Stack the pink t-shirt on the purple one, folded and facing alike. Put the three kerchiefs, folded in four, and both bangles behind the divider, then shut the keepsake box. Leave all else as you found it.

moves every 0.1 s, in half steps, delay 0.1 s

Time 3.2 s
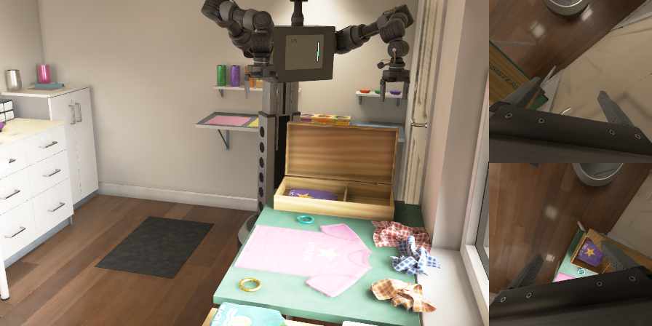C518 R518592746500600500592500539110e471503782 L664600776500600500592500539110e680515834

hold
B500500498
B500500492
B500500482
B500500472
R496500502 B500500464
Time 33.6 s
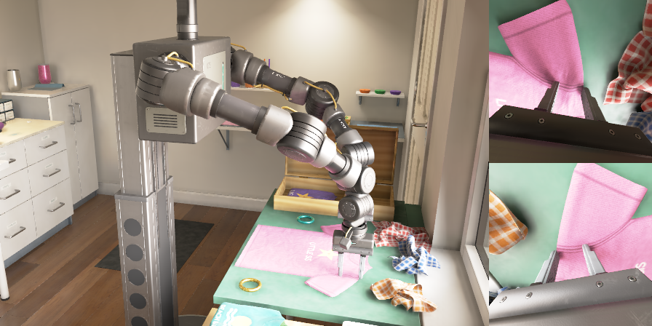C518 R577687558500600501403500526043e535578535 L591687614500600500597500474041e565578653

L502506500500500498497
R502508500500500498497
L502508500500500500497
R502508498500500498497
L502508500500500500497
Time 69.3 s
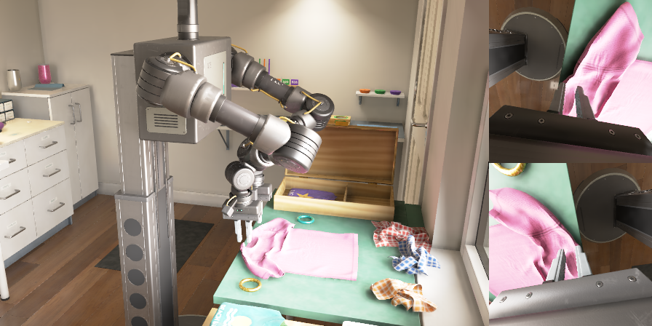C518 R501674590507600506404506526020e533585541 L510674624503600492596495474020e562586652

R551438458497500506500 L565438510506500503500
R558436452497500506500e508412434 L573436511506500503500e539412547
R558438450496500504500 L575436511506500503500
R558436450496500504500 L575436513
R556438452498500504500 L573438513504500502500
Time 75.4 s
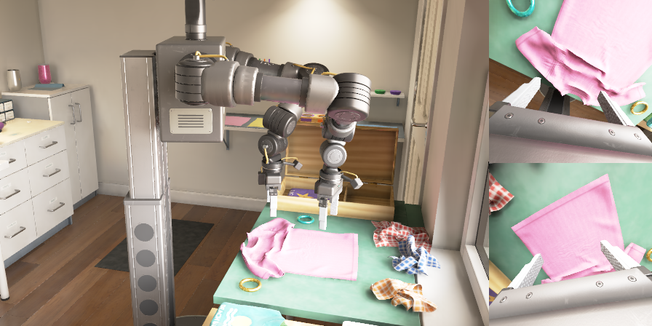C518 R565660591500600500458500409110e563555542 L522660616500600500499500400110e558562657

R514518502500478500500 L483518474500532500500e485524474
R510522503500480500500 L483522474500528500500e486526478
R502530504500486500500 L486530478500518500500e484532480
R495538505500492500500 L488538482500510500500e485544490
R491546505 L487546486e482562500
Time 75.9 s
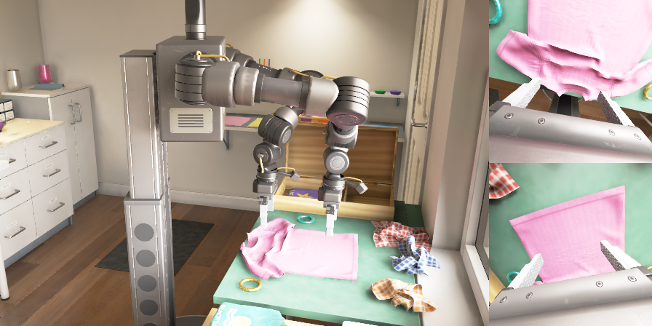C518 R567666592500600500474500403110e563558544 L518666609500600500476500403110e554568650

R491548505 L487548488e482558500
R489544505 L489544491e484544498
R489536505 L491536493e484540500
R494524503 L493524495e487536507
R498512502 L496514498e493528509
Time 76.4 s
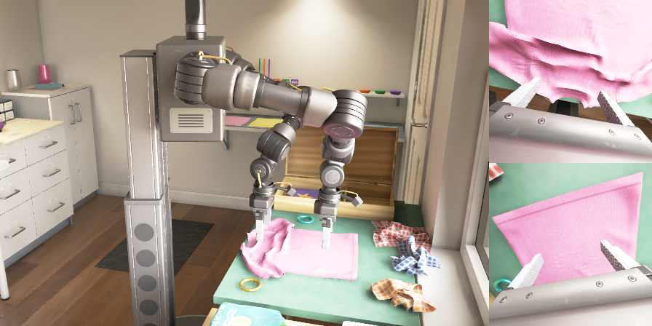C518 R565676593500600500475500403110e562566547 L516677607500600501475500403110e550581650

R500504500 Le497514506
hold
hold
hold
R500504500 L498504500
R500510500 L498510500
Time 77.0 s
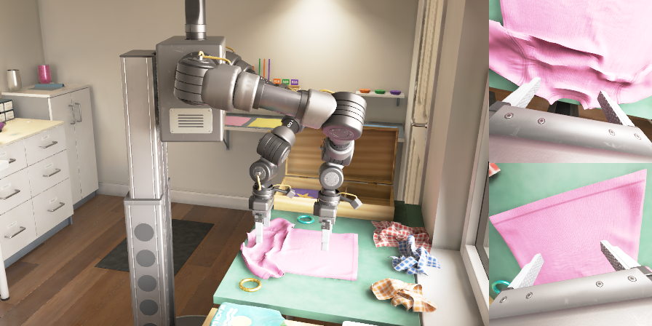C518 R565678593500600500474500403110e562568547 L515678607500600500475500403110e548584651

R500520500 L498520500498502500500
R498528502 L500528500
R498532502 L498532502e487534511
R500532502e492532501 L498532502e484542514
R502528500e491534495 L498528502e484536512
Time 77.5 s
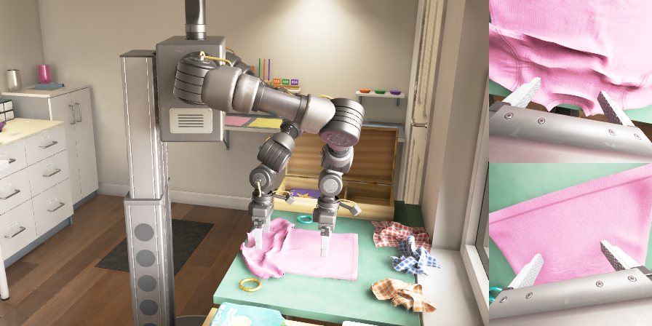C518 R565684594500600500475500403110e561572549 L515684607500600500474500403110e547589652

R502524498e491528495 L500524502
R508512497e495516495 L500512500
R510504497e498506498 L498506500
R513506495e500502500
R515506496 L500506500500500500500
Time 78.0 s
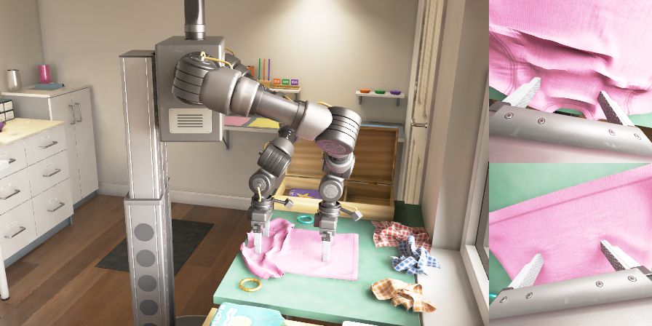C518 R566687593500600500475500403110e559577548 L515687607500600500474500403110e545593654

R515504496
R513504495
R513504495
R515504496
R515504494
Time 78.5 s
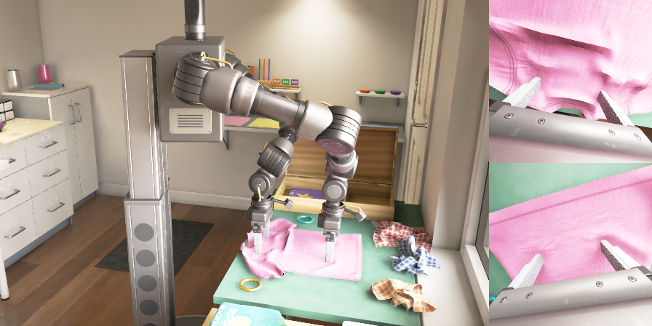C518 R569687593500600500475500403110e559577548 L515687607501600500474500403110e545593654

R515504494
R515504494
R515504496
R513504495
R510504497
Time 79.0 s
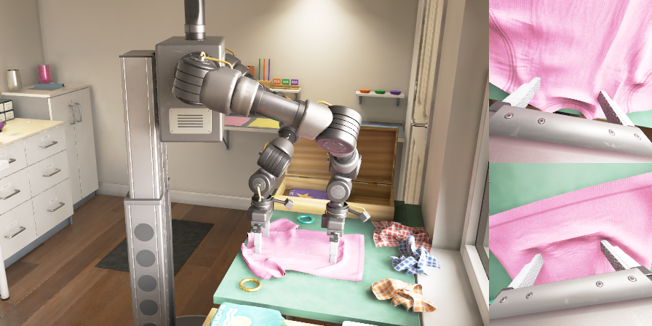C518 R571687592499600500475500403110e560576548 L515687607501600500474500403110e545593654

hold
hold
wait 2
R504500498498500496500 L500502500
R504490498499500494500 L500492500
R504480500499500492500 L500480502
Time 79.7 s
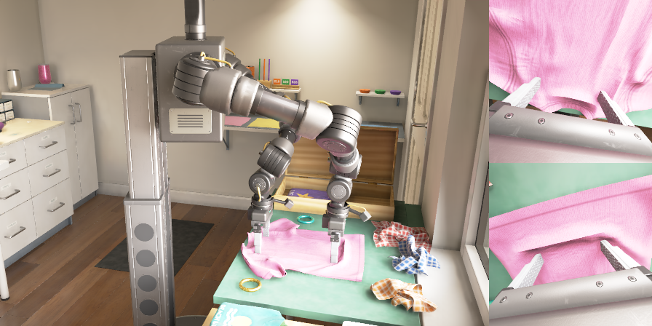C518 R572687592501600500475500403110e560576548 L515687607501600500474500403110e545593654

R504470504497500490500 L501468506
R503466510497500490500 L506466515
R512468520 L517468530
R525474529498500496500 L527474545
R534480536 L536480557
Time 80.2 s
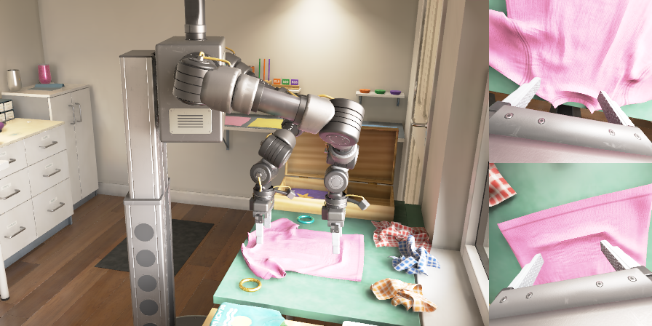C518 R574679594508600499475501403110e561572548 L517679611501600500474500403110e548589656

R538482541 L539484565
R539482543 L540484569
R539482543 L540484567
R539482541 L540484567
R539484541 L540484567
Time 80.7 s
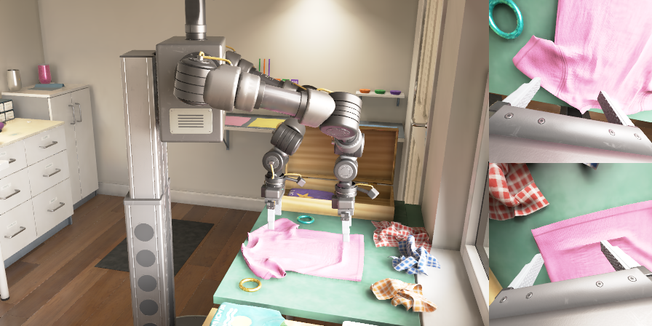C518 R585674606508600498475500403110e562569561 L528675629501600500474500403110e557582678

R539484541 L540482567
R539484541 L540482567
R534484536 L537486561
R529488530 L530488550e504474555
R520492518 L520492533
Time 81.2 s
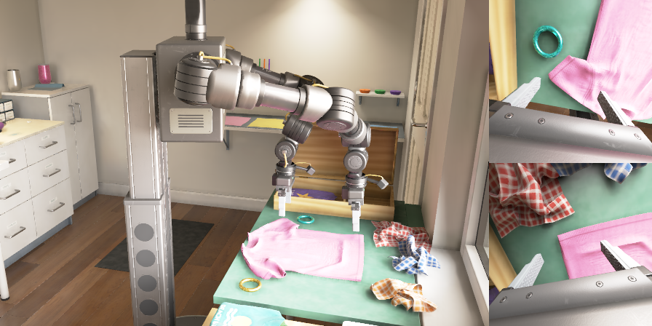C518 R593671615508600498475500403110e561568571 L537671644500600499474500403110e559577693

R511496509 L510496515
L504500504
hold
hold
hold
R500502500500500500495 L500502500500500500495
